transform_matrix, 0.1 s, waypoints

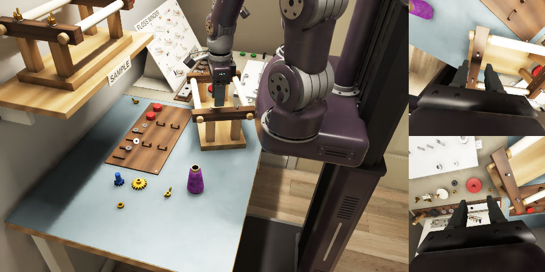R 338 -346 200, -1 -1 -100, 1 100 -1, 45. L 272 -15 176, 0 -1 -100, 38 -93 1, 38. Base. Camera 102 804 700, 19 -76 -63, -97 -26 1
right matrix: -1.000 0.007 -0.009 0.338 0.007 1.000 -0.006 -0.346 0.009 -0.006 -1.000 0.200; gripper: 0.045
left matrix: 0.926 0.378 -0.002 0.272 0.378 -0.926 -0.008 -0.015 -0.005 0.007 -1.000 0.176; gripper: 0.038
base: 0.000 0.000 0.000

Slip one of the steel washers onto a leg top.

right matrix: -1.000 0.007 -0.007 0.337 0.007 1.000 -0.003 -0.348 0.007 -0.003 -1.000 0.200
left matrix: 0.929 0.371 0.001 0.270 0.371 -0.929 -0.012 -0.016 -0.003 0.012 -1.000 0.176
base: -0.022 -0.065 0.000
